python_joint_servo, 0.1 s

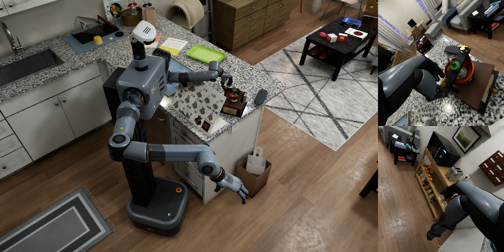R joints 52 93 -52 98 86 -51 20, 628 -446 399, 0 0 -100, 100 7 0, 96, tips 16 -13 122, 29 106 123, 6 107 124, -18 107 121. L joints -18 28 15 116 5 -77 48, 404 537 187, 0 0 -100, -60 -80 0, 30, tips 17 -23 124, 26 -70 125, 6 -70 125, -13 -40 67. Torso joints 925. Base. Camera 686 -1133 1494, -23 66 -71, 95 30 -2
right.servo_j([0.911, 1.616, -0.913, 1.707, 1.501, -0.889, 0.342])
right.gripper.move(0.096)
right.move_thumb(0.016, -0.013, 0.122)
right.move_index(0.029, 0.106, 0.123)
right.move_middle(0.006, 0.107, 0.124)
right.move_ring(-0.018, 0.107, 0.121)
left.servo_j([-0.321, 0.495, 0.257, 2.022, 0.093, -1.339, 0.844])
left.gripper.move(0.030)
left.move_thumb(0.017, -0.023, 0.124)
left.move_index(0.026, -0.070, 0.125)
left.move_middle(0.006, -0.070, 0.125)
left.move_ring(-0.013, -0.040, 0.067)
torso.move(0.925)
base.move(0.000, 0.000, 0.000)

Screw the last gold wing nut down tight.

right.servo_j([0.911, 1.614, -0.913, 1.702, 1.502, -0.889, 0.338])
right.move_thumb(0.017, -0.012, 0.122)
right.move_index(0.029, 0.107, 0.123)
left.servo_j([-0.320, 0.491, 0.249, 2.011, 0.084, -1.327, 0.846])
left.move_thumb(0.017, -0.024, 0.123)
left.move_index(0.025, -0.070, 0.125)
left.move_ring(-0.013, -0.040, 0.066)
